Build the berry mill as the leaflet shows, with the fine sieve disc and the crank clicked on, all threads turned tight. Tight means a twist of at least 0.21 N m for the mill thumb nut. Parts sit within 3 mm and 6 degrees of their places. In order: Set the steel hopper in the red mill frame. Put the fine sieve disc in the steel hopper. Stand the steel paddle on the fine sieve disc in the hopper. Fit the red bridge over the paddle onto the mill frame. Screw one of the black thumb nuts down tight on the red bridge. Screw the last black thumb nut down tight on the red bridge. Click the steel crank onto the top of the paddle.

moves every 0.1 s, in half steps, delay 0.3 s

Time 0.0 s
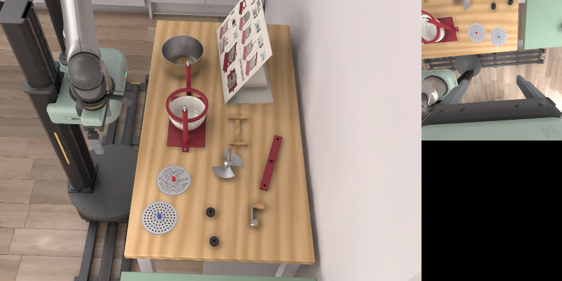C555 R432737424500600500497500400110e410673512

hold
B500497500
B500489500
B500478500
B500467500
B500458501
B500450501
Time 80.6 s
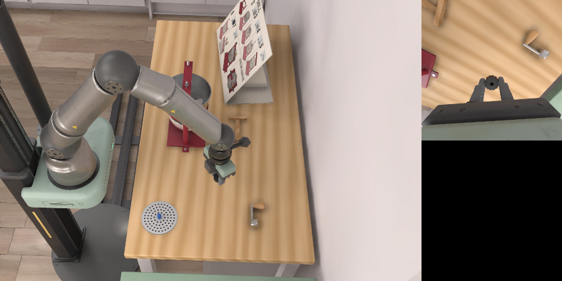C555 R511810435500600500560500420029e447688433

R502454597502422501500
R495458597501422503500
R491458597500422500500
R488460598500422500500
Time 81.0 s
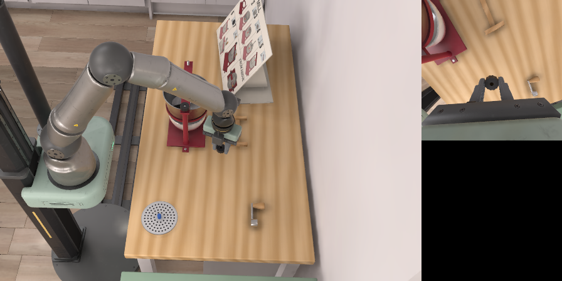C555 R512799457500600500595500468029e443685437

R483460596500422500500
R481462595500422500500
R474462597502422501500
R470464596502422501500
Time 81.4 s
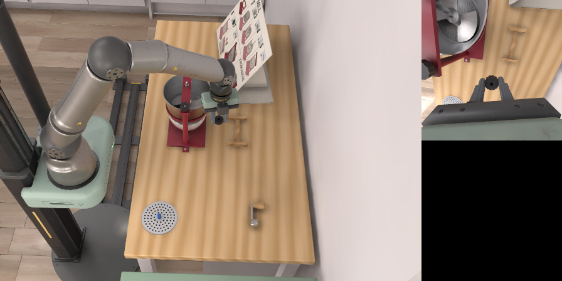C555 R510790478500600499596500528029e442685441

R464466593500422500500
R461466592500422500500
R457468591500422500500
R453470589500422500500
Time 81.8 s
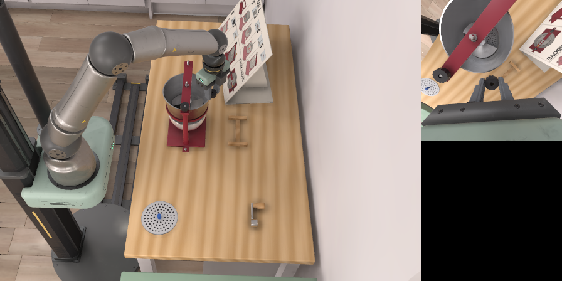C555 R504781500500600500563500578029e442685445

R449474588502426501500
R447482583502434501500
R454498566500454500500
R464512550500472500500
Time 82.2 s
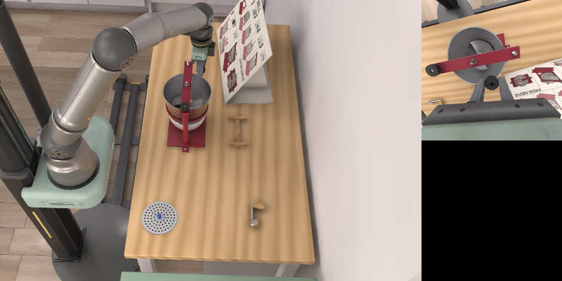C555 R494774520500600499507501600029e443686450

R480518529
R491514512500496500500
R497508501
hold
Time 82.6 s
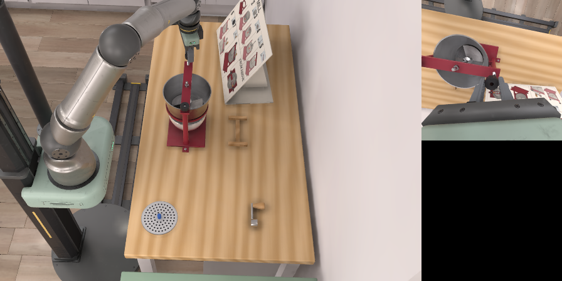C555 R485775533500600500476500597029e446688455

hold
hold
R502502501
R502506501
R500512500
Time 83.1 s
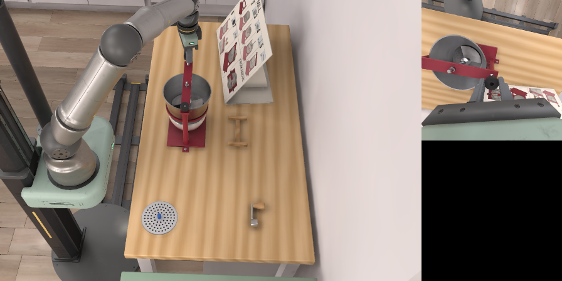C555 R484776534500600500475500597029e446689457

R500514500
R500514500502500501500
R500514500
R500516500
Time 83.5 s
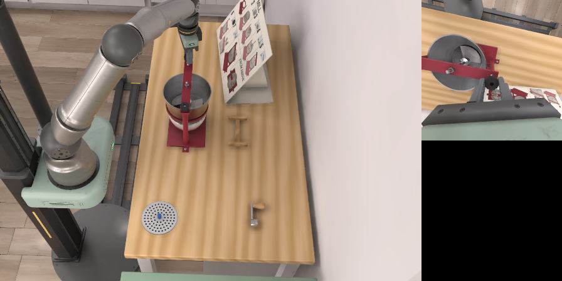C555 R484778534500600499475501597029e447689457

R500514500
R500508500
R502504501
hold
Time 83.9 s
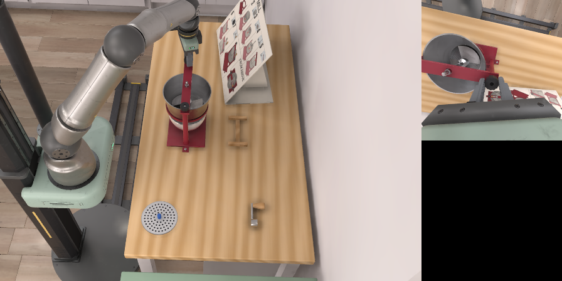C555 R484781534500600500475500597029e448690457

hold
R502502501500546500500
R502502501500594500500
R502502501500610500500
R502502501500610500500
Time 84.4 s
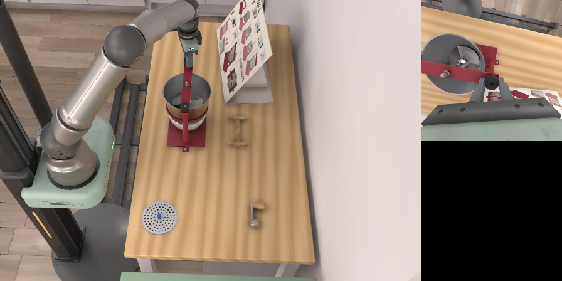C555 R484782534500600500475500597029e448691457

R502502501500610500500
R502502501500610500500
R502502501500610500500
R502502501500610500500
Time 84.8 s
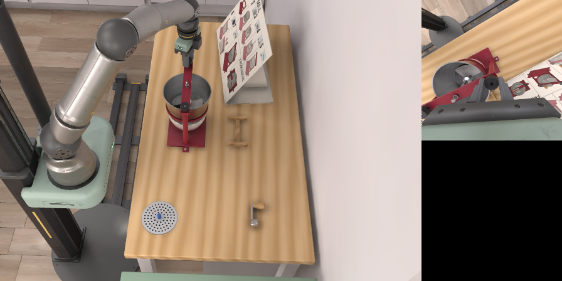C555 R484782534500600500549500587029e443688461

R502502501500610500500
R502502501500612500500
R502502501500612500500
R502502501500610500500
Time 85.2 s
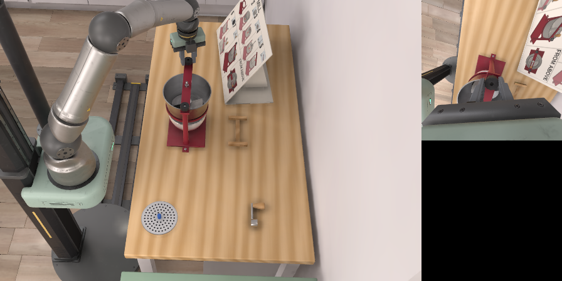C555 R484782534500600500597500523029e438686465

R502502501500610500500
R502502501500610500500
R502502501500610500500
R502502501500612500500
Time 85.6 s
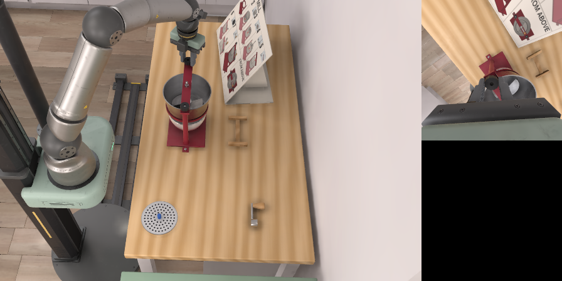C555 R484782534500600500582500443029e434685468

R502502501500612500500
R503502499500610500500
R503502499500610500500
R503502499500610500500
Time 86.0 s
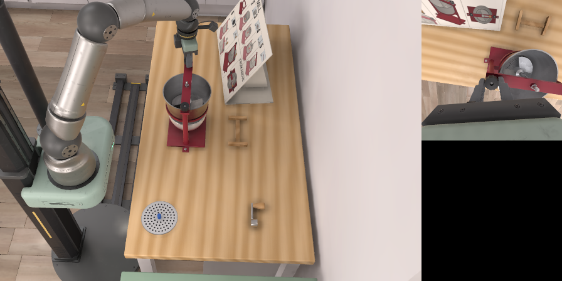C555 R484782534500600500512500401029e430685472

R503500499500610500500
R503500499500608500500
R503500499500586500500
R503500499500558500513
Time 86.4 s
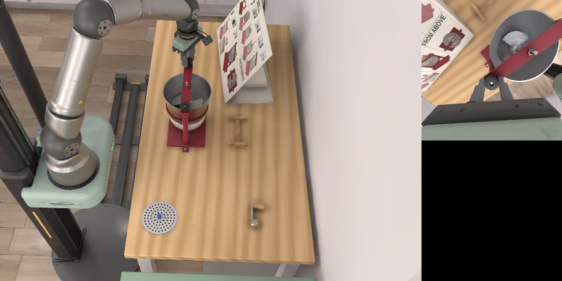C555 R484782534500600500435500424029e427685475

R503500499500532500500
hold
hold
R499500502500492500500
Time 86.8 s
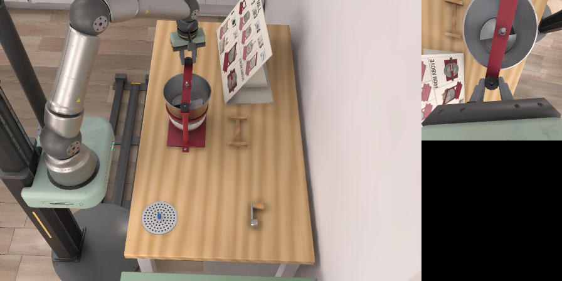C555 R484782534500600500402500478034e425685477

R500500500500454500500
R500500500500412500500
R500500500500394500500
R500500500500392500500
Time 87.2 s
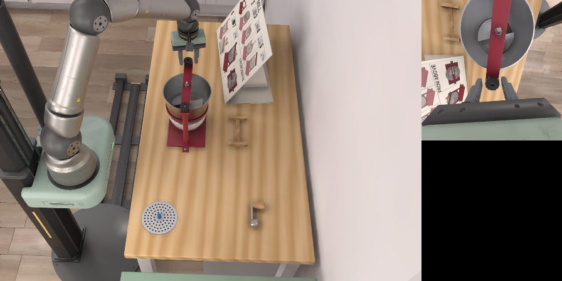C555 R484782534500600500402500481042e425685478

R500500500500392500500
R500500500500392500500
R500500500500392500500
R500500500500392500500
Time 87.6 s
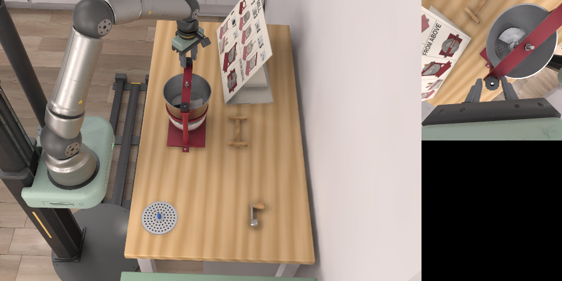C555 R484782534500600500441500420042e428685475

R500500500500392500500
R500500500500392500500
R500500500499392502500
R500502500499392502500
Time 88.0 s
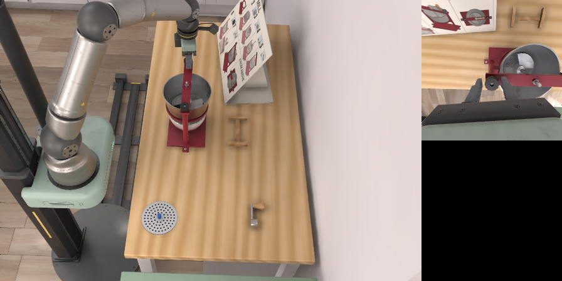C555 R484782534500600500519500402042e431685471

R500502500500392500500
R499500497500392500500
R500500500500392500500
R502500501502392501500
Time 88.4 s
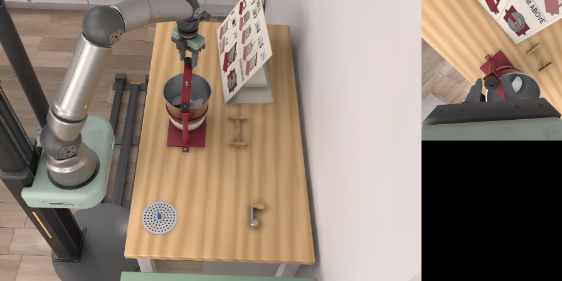C555 R484782534500600500585500448042e435686468

R500500500502392501500
R500500500500392500500
R500500500500392500500
R500500500500392500500
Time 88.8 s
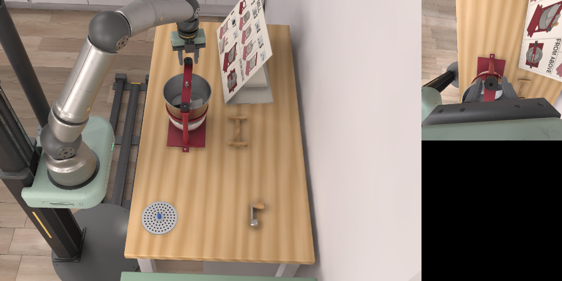C555 R484782534500600500596500528042e439687465

R500500500500392500500
R500500500500396500500
R501500498500416500500
R500502500500442500500
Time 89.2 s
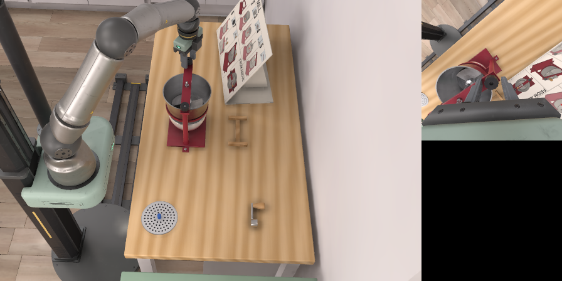C555 R484782534500600500544500590042e444688461

R499500502500470500500
R500500500
hold
R500500500502500501480
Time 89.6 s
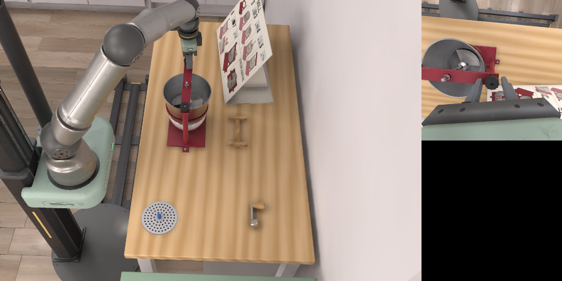C555 R484782534500600500482500598042e448690458

hold
R500500500500500500500
hold
hold
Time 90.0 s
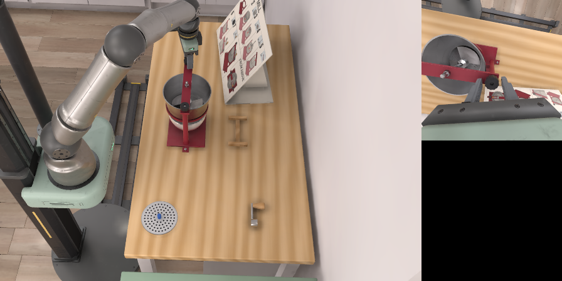C555 R484782534500600500478500597042e448691457

hold
hold
hold
R500500500500500500492
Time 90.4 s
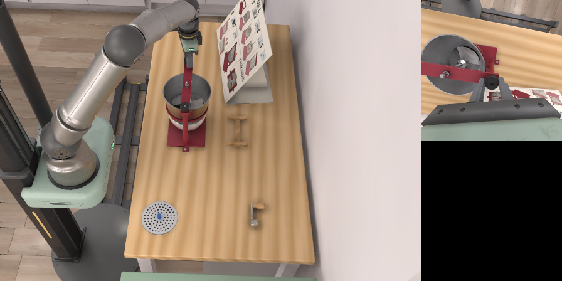C555 R484782534500600500477500597029e448691458

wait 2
R500500500500546500500
R500500500500594500500
R500500500500608500500
R500500500500608500500
R500500500500608500500
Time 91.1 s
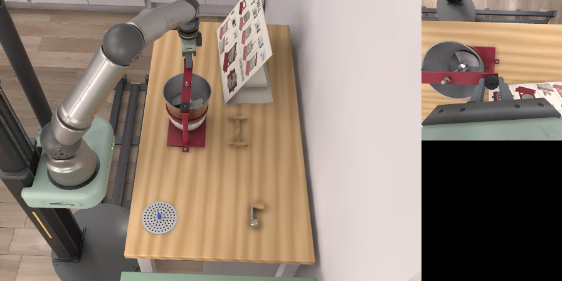C555 R484782534500600500502500600029e447690458

R500500500500608500500
R499500502498608499500
R501500503500610500500
R501500503500610500500
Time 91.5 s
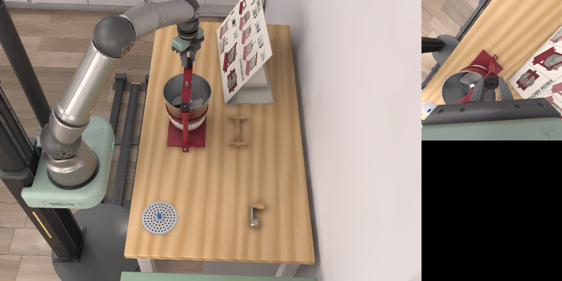C555 R484782533500600500575500566029e442687462

R501500503500610500500
R501500503500608500500
R503500503500608500500
R504500501500610500500
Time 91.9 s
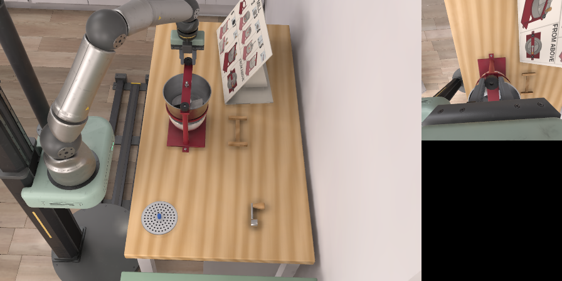C555 R484782533500600500599500488029e437686466

R504500501500610500500
R504500501500608500500
R504498501500608500500
R504498501500610500500
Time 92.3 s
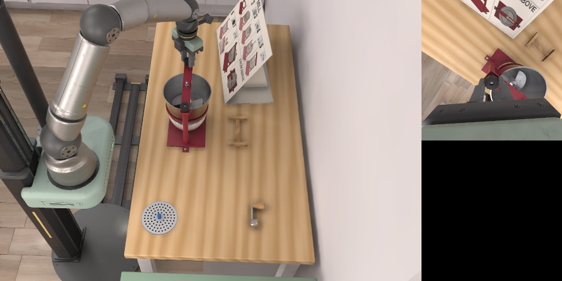C555 R484782534500600500558500418029e433685469

R504498500500610500500
R504498500500610500500
R504498500500610500500
R504498500500608500500
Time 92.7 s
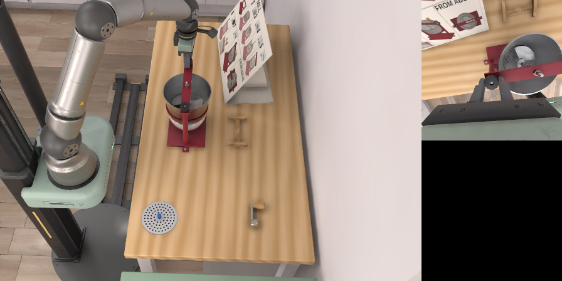C555 R484782534500600500478500402029e429685473

R505498498500604500500
R503498497500584500500
R503498497500558500513
R503498497500532500500
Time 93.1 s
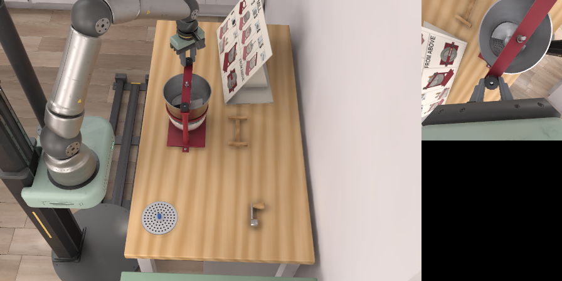C555 R484782534500600500413500450029e426685476

hold
hold
R500500500500492500500
R500500500500454500500
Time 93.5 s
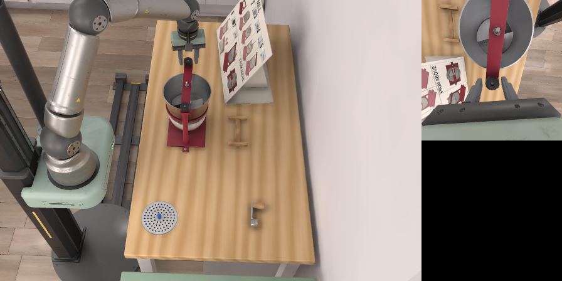C555 R484782534500600500401500486042e424685478

R500500500500412500500
R500500500500394500500
R500500500500392500500
R500500500500392500500
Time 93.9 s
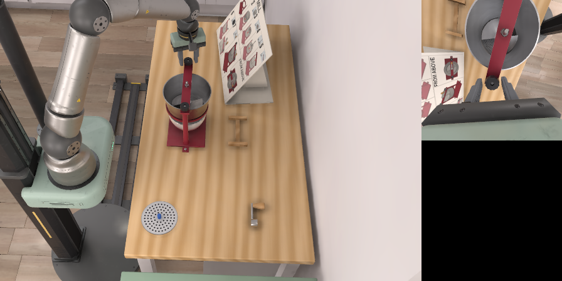C555 R484782534500600500407500462042e425685477

R500500500500390500500
R500500500500390500500
R500500500500392500500
R500500500500392500500
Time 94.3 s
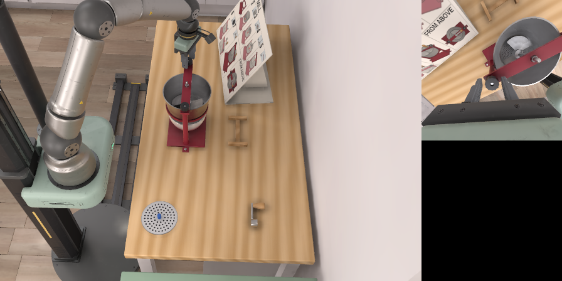C555 R484782534500600500466500406042e428685474

R500502500500392500500
R500502500500392500500
R500500500500392500500
R498500499500392500500
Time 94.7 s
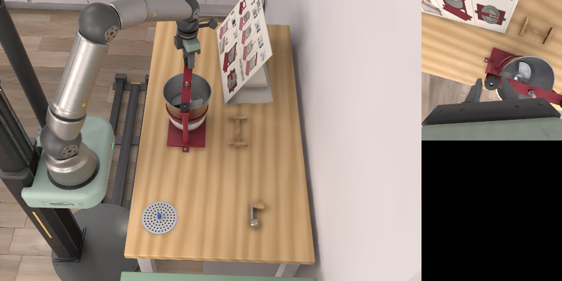C555 R484782534500600500547500412042e432685471

R500500500500392500500
R500500500500392500500
R500500500500392500500
R500500500500392500500
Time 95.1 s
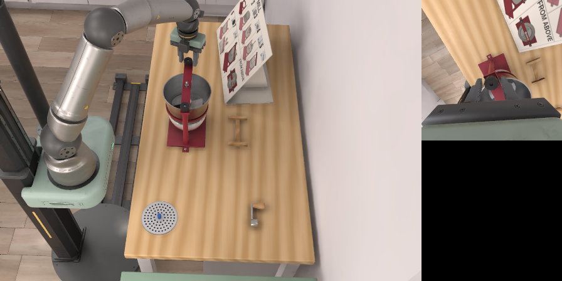C555 R484782534500600500597500475042e435686467

R500500500500392500500
R500500500500392500500
R500500500500392500500
R500500500500392500500
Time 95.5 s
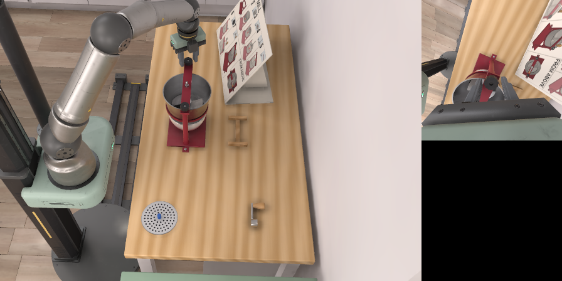C555 R484782534500600500584500554042e440687464

R500500500500394500500
R500500500500416500500
R500500500500442500500
R500500500500470500500
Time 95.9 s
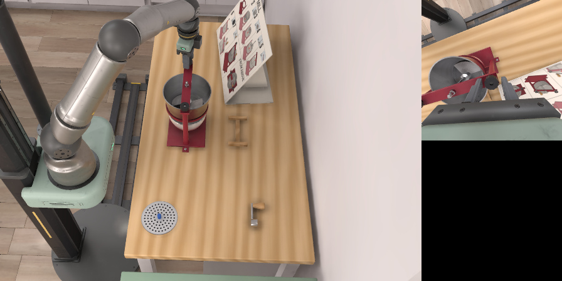C555 R484782534500600500517500599042e445689460

hold
hold
R500500500502500501480
hold
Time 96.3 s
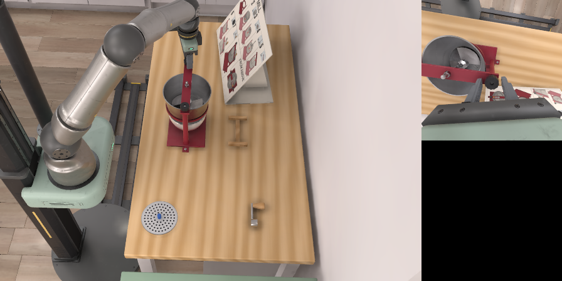C555 R484782534500600500479500598042e448690458

hold
hold
R500500500500502500492
hold
R500500500500500500500
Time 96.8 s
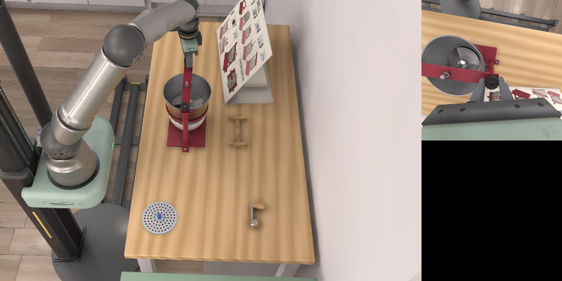C555 R484782534500600500479500598029e448690457

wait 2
R500500500500546500500
R500500500500592500500
R500500500500608500500
R500500500500608500500
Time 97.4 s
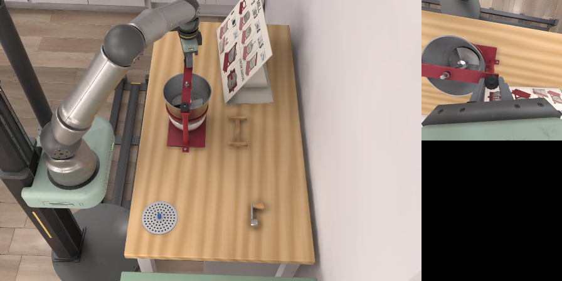C555 R484782534500600500480500598029e448690458

R500500500500608500500
R500500500500610500500
R502500501500610500500
R502500501499608502500
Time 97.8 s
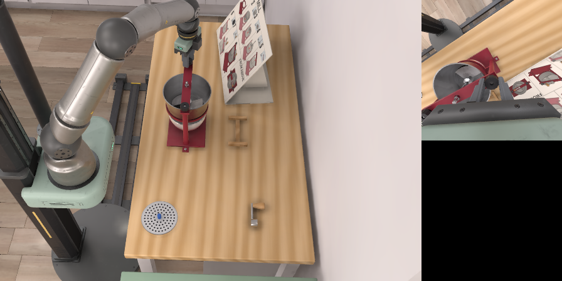C555 R484782534500600500553500585029e443688461

R502500501499608502500
R502500501500610500500
R502500501500610500500
R502500501500608500500
